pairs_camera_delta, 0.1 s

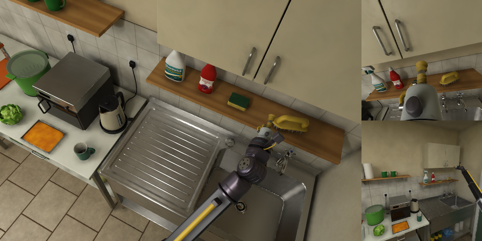R 294 -13 819, 45 -82 36, 90 41 -19, 40. Camera 1465, 7 -54 -84

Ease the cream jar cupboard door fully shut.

done
